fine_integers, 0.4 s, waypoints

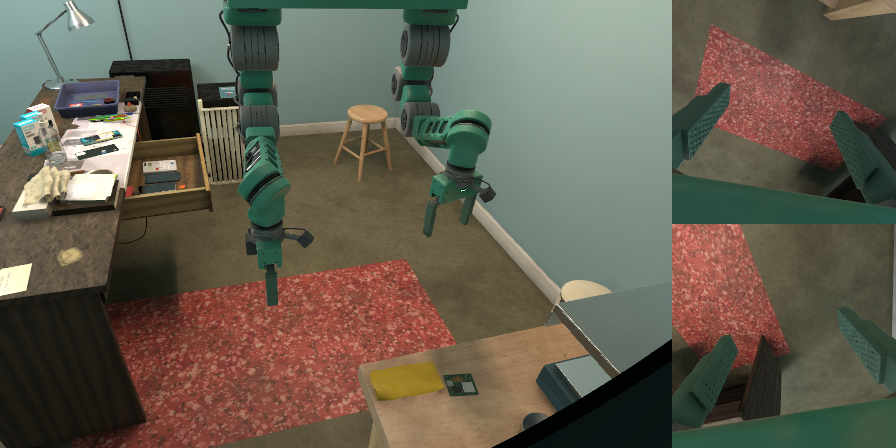R 485 -267 370, -1 0 -100, 100 -4 -1, 104. L 430 170 430, 0 0 -100, 26 -97 0, 104. Base. Camera 1199 -322 1058, -77 21 -60, 23 97 5
48498,-26667,36984,-22555,-21756,34,10400,42963,16999,42999,-31127,-4092,42,10400,0,0,0

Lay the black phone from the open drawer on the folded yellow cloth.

48505,-26693,36992,-22559,-21759,29,10400,42990,16955,43003,-31129,-4092,32,10400,-10604,-4157,-202
